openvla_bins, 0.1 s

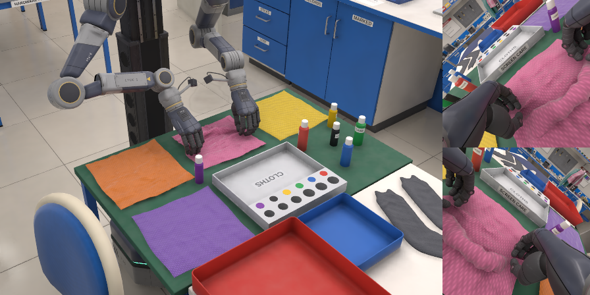R -92 -5 1650, 5 81 58, 66 41 -63, 7, tips 17 44 118, 21 62 123, 4 70 124, -13 71 122, -28 73 109. L 65 -60 1730, -4 84 54, -42 -50 75, 10, tips 17 -41 119, 20 -62 123, 4 -69 124, -12 -70 122, -28 -72 109. Base. Camera 958, 0 -82 -57

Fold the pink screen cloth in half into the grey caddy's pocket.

128 128 128 128 128 128 0 128 126 130 128 128 128 128 127 128 128 126 128 128 126 128 128 128 127 128 128 128 0 128 129 129 128 129 128 128 129 128 128 130 128 128 130 128 128 128 128
